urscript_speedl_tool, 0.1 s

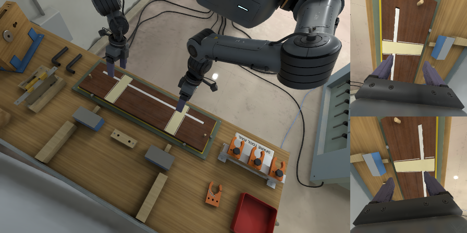R -191 672 531, -15 95 -29, 43 33 84, 78. L 112 673 374, -15 95 -28, -43 -32 -84, 78. Base. Camera 812, 10 90 41, 99 -11 0

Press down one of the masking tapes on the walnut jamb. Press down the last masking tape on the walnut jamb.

speedl(in_tool([0.000, 0.000, 0.000, 0.00, 0.00, 0.00]), a=5) # right
rq_move(43) # right
speedl(in_tool([0.000, 0.000, 0.000, 0.00, 0.00, 0.00]), a=5) # left
rq_move(42) # left
set_base([0.000, 0.000, 0.00])
